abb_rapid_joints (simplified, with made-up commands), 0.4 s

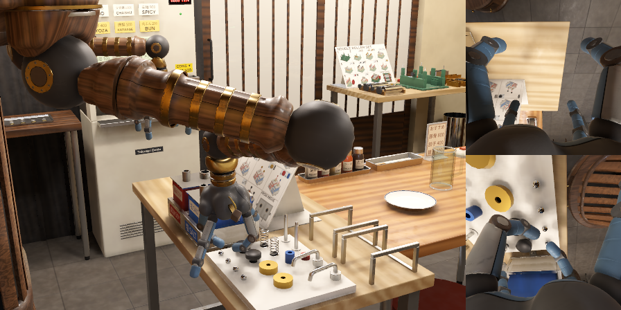R joints 44 80 -117 133 60 -75 -29, 448 -99 40, 7 5 -100, -57 82 0, 24, tips 0 -22 163, 146 0 157, 0 22 163, -146 0 157. L joints 93 87 -93 115 86 -88 -24, 498 570 194, 1 -1 -100, -70 71 -1, 176, tips 0 98 179, 97 0 179, 0 -98 179, -98 0 179. Torso joints 322. Base. Camera -26 -1191 639, 39 87 -29, 91 -42 -2
T_ROB_R: MoveAbsJ [43.5,80.5,-117.0,133.4,59.6,-75.5,-29.0], v10, fine, tool0;
T_ROB_R: g_MoveTo 23.8;
T_ROB_R: Set_thumb [0.0,-21.8,162.6];
T_ROB_R: Set_index [146.1,0.0,157.2];
T_ROB_R: Set_middle [-0.1,21.6,162.8];
T_ROB_R: Set_ring [-145.5,0.2,157.4];
T_ROB_L: MoveAbsJ [93.5,86.9,-93.2,115.4,86.3,-87.7,-23.6], v10, fine, tool0;
T_ROB_L: g_MoveTo 175.9;
T_ROB_L: Set_thumb [0.0,98.0,179.0];
T_ROB_L: Set_index [97.5,-0.2,178.8];
T_ROB_L: Set_middle [0.0,-97.5,179.0];
T_ROB_L: Set_ring [-97.9,0.0,178.7];
Set_torso [322.4];
Set_base [0.0,0.0,0.0];

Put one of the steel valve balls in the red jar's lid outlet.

T_ROB_R: MoveAbsJ [43.4,77.9,-120.3,130.7,56.1,-73.8,-29.8], v100, fine, tool0;
T_ROB_R: g_MoveTo 24.3;
T_ROB_R: Set_thumb [0.0,-22.0,162.7];
T_ROB_R: Set_index [145.2,0.0,157.4];
T_ROB_R: Set_middle [-0.1,21.9,163.0];
T_ROB_R: Set_ring [-145.6,0.2,157.4];
T_ROB_L: g_MoveTo 176.1;
T_ROB_L: Set_thumb [0.0,98.3,179.2];
T_ROB_L: Set_index [97.5,-0.1,178.8];
T_ROB_L: Set_middle [0.8,-98.4,179.4];
T_ROB_L: Set_ring [-98.1,0.7,178.6];
